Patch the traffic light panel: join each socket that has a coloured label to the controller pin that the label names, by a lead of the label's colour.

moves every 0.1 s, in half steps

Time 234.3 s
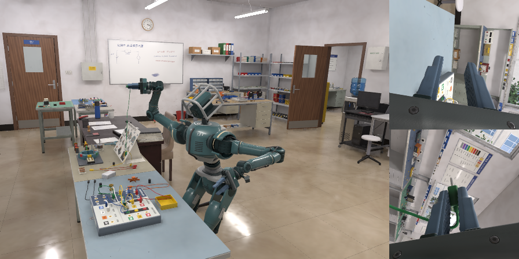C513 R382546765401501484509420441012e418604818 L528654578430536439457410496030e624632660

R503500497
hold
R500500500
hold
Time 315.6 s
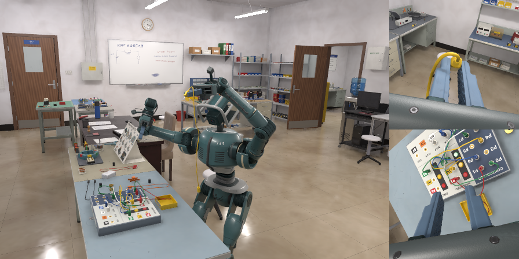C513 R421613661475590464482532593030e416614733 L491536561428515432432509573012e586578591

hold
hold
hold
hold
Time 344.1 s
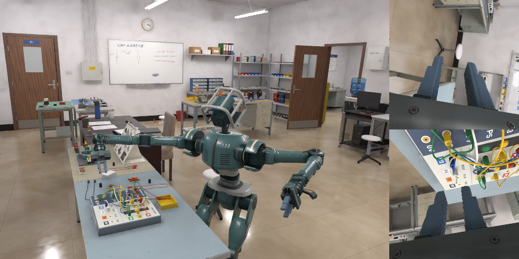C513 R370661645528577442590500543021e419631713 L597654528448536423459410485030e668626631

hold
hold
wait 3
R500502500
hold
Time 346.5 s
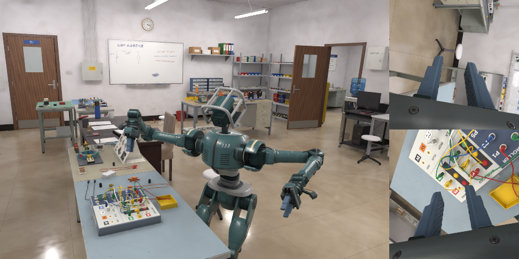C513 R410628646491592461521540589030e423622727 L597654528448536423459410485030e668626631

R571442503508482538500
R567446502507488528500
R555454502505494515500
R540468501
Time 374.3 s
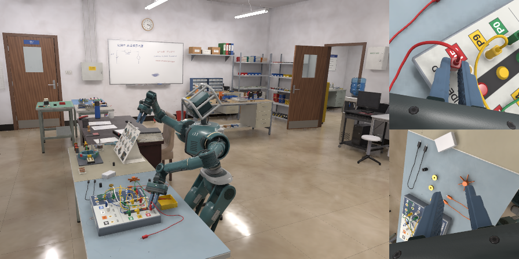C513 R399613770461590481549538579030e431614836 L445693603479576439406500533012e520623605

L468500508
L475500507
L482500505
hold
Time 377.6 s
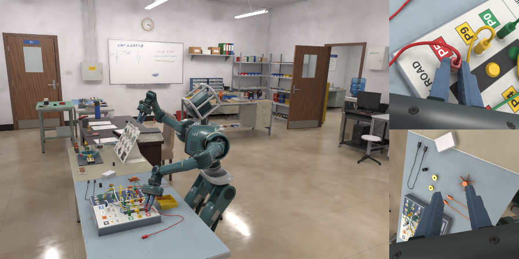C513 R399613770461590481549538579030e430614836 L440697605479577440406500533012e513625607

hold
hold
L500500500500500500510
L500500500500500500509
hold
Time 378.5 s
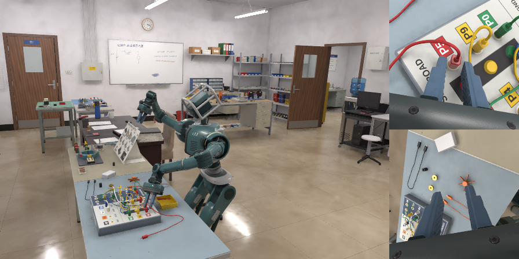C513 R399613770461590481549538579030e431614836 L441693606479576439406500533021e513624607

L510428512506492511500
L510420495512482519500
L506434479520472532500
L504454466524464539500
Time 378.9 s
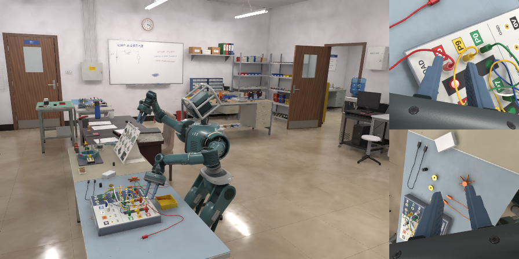C513 R399613770461590481549538579030e431614836 L442679605474578444404480517030e522620605

L503470459526460543500
L503480459526460543500
L504488457526460543500
L504492457524462542500
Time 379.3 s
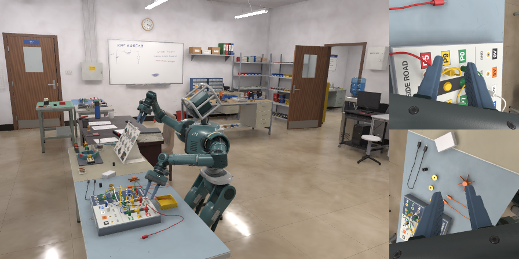C513 R399613770461590481549538579030e431614836 L443675596465579449415451482030e533623604

L503494459523462543500
L501496460523460543500
L504498460523460540500
L504500460526462540500
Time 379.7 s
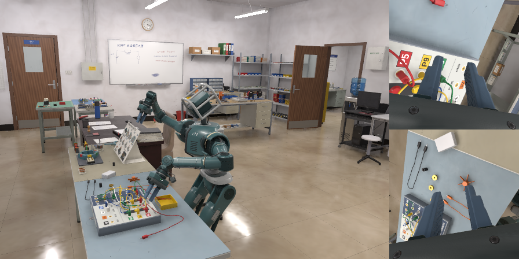C513 R399613770461590481549538579030e431614836 L444674587456575450443434451030e541626604

L503500459526462540500
L503502459527460539500
L503504459528460537500
L504508457528462537500
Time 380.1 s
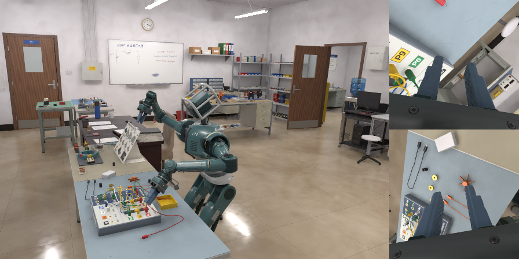C513 R399613770461590481549538579030e431614836 L444674578449571451481435426030e546628604

L504512457531462537500
L503516456534462534500
L503524459535460533500e504502498
L503534465537460531500e497502497
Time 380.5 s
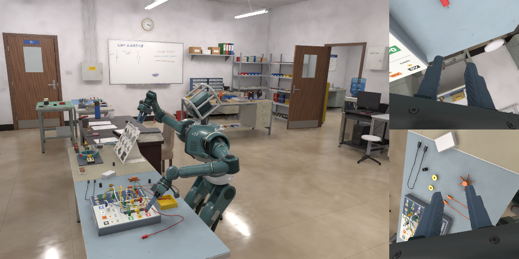C513 R399613770461590481549538579030e431614836 L445679569445569453519456412030e549629604

L502542472536462528500
L499550477536462526500
L496558480538462524500
L494562483533464523500
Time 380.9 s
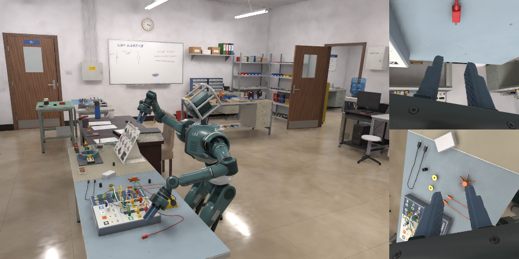C513 R399613770461590481549538579030e430614836 L445690564445571457550487414030e547631604

L491564486528470517500
L493562490517480511500
L493550493509490505500
L494534497
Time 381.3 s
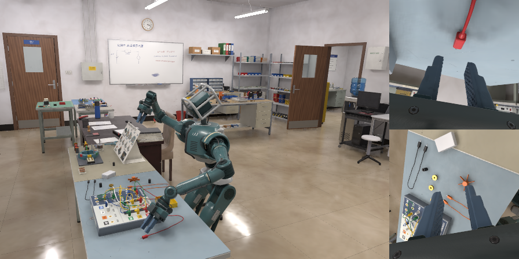C513 R399613770461590481549538579030e430614836 L443702562445572458561500421030e541635604

L497516497
hold
L500500500
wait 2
L504508501492502509500
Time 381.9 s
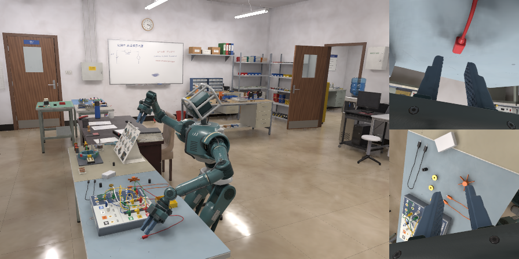C513 R399613770461590481549538579030e430614836 L443703562445572458561500421030e540636604

L507518501487504517500
L506526503491502513500
L501524501
L499520501
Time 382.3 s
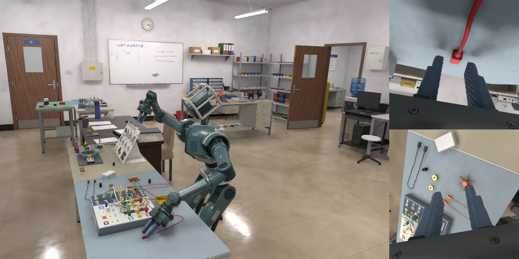C513 R399613770461590481549538579030e430614836 L444708563439564454560500420030e543639604

L500516500
hold
hold
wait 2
L500502500500502500470
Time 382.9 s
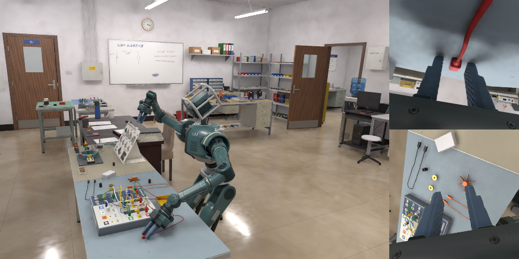C513 R399613770461590481549538579030e430614836 L444710563439564454560500420029e542640604

hold
hold
hold
hold
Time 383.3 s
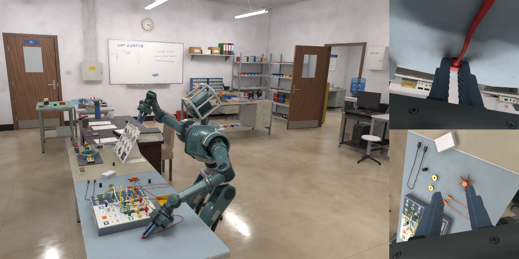C513 R399613770461590481549538579030e430614836 L444710563438564455559500419012e542640604

hold
L501498499
L501480499e504484498
L500454500501498501500
L496424504509492503500
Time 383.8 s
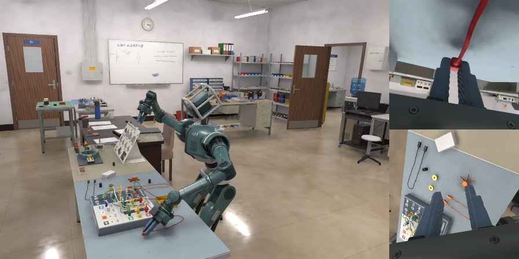C513 R399613770461590481549538579030e431614836 L444703563439565454561501420012e543637604

L492404512517486505500
L489394517526482508500
L487396523533478509500
L485400525537474510500
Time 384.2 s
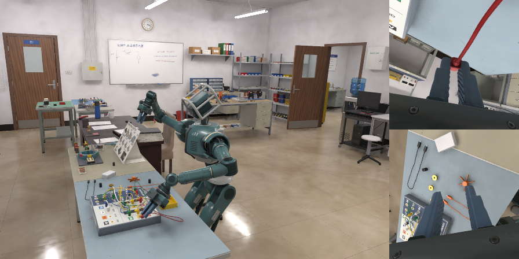C513 R399613770461590481549538579030e431614836 L441681567441570459571520432012e546632604

L483402530543470510500
Re500500500 L480410536544470508500e474474498
L473418543546470507500e466472498
L467434556544470505500
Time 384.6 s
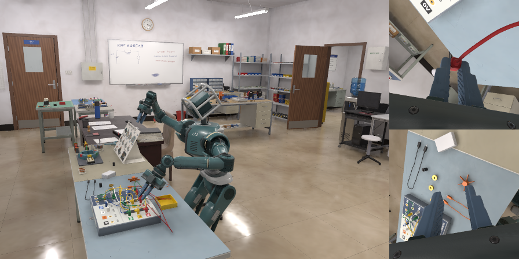C513 R399614770461590481549538579030e430614836 L436662575445578471581543460012e542627604

L461452565545470504500
L459470571547470502500
L456484574548470501500
L455498578548472498500
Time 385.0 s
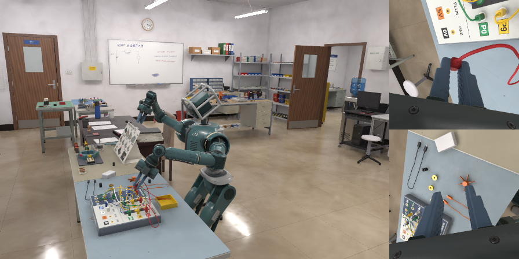C513 R399613770461590481549538579030e430614835 L427657590449585487586551496012e531624604

L455508581549472497500
L455514581548472495500
L452520581549474494500
L451522583548474493500e444502513
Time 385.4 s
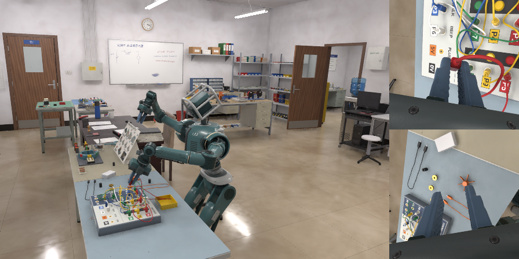C513 R399613770461590481549538579030e430614835 L417660608453588509585543531012e519625606

L451522585546476491500
L450524590546478488500
L448528591545480487500
L445528594542482487500
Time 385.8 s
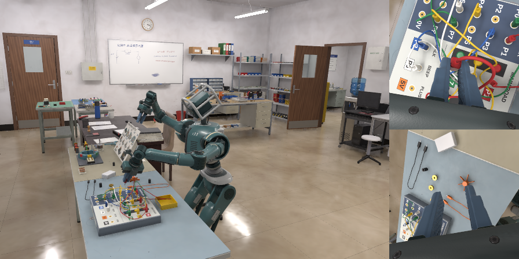C513 R399614770461590481549538579030e431614836 L406665627457585530581521555012e506627610

L448534594539484487500
L454552588533488487500
L460572572527490492500
L475584545515494495500
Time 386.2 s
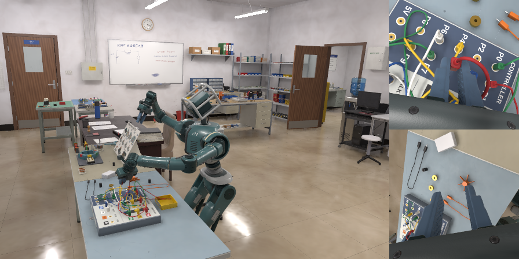C513 R399614770461590481549538579030e431614836 L397678644461580546576501565012e494634616

L489586520
L499568504
L501546499
L500522497
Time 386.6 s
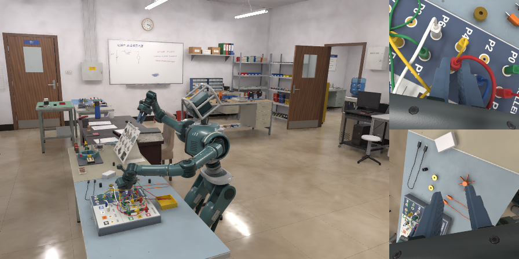C513 R399613770461590481549538579030e431614836 L396691645461579546576500565012e493641618

L500508500
hold
hold
L518498498
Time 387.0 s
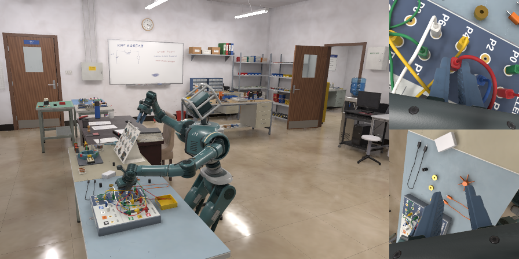C513 R399613770461590481549538579030e431614836 L396691645461580546576500565012e493642618

L537500496
L544504494
L537508496
L521508498
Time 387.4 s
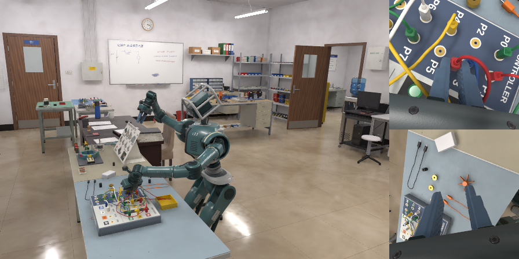C513 R399613770461590481549538579030e431614836 L405692645460580546576500565012e500642614

L507508498
L489504500
L473502502
L466498504
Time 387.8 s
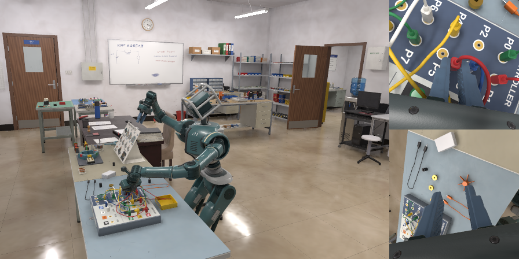C513 R399613770461590481549538579030e431614836 L401693645461580546576500565012e498642615

L468500503
L475500501
L482500502
L490498502
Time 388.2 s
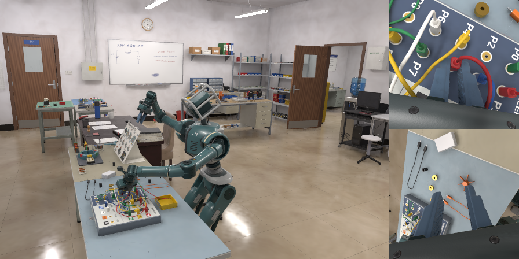C513 R399613770461590481549538579030e431614836 L396693645461580546576500565012e493643618

hold
L500500500
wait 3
L500502500
hold
hold
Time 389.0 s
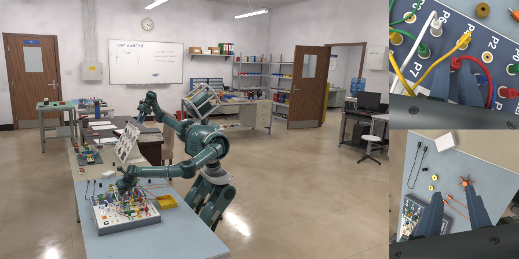C513 R399613770461590481549538579030e431614836 L396693645461580546576500565012e493643618

hold
L496504504
L493508505
L494510503
L497510500
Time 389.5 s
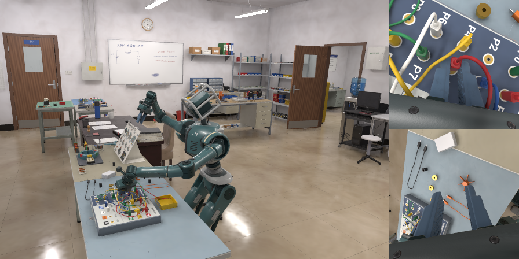C513 R399613770461590481549538579030e431614836 L395694646461580546576500565012e492643619

L500512500
L500518500
hold
hold
